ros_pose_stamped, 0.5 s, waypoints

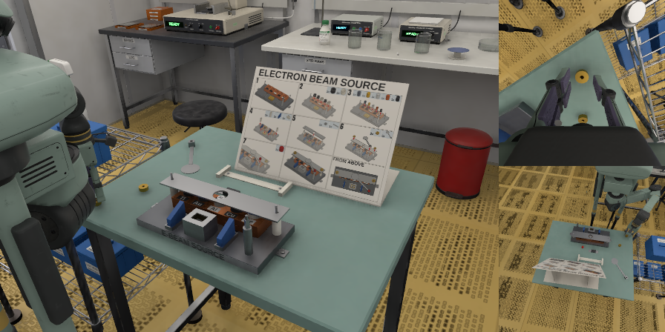R 427 191 41, 0 0 -100, 50 86 0, 40. Base. Camera -97 -651 595, 72 49 -49, 54 -84 -5
pose: {position: {x: 0.4270, y: 0.1914, z: 0.0407}, orientation: {x: 0.261, y: 0.965, z: -0.001, w: 0.001}}
gripper: {position: 0.0396}
base: {forward: 0.0000, left: 0.0000, turn_left: 0.000}

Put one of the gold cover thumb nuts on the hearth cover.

pose: {position: {x: 0.4272, y: 0.1913, z: 0.0235}, orientation: {x: 0.261, y: 0.965, z: -0.001, w: 0.001}}
gripper: {position: 0.0196}
